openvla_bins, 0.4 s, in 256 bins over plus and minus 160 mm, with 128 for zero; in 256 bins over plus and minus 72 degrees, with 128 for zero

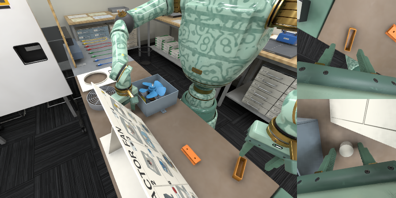R -98 59 640, 1 74 67, -67 50 -55, 56. L 316 176 401, 1 74 67, -79 -41 47, 56. Base. Camera 491, -1 -74 -67

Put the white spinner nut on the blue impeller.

128 128 128 128 128 128 37 128 128 128 128 128 128 130 128 128 128
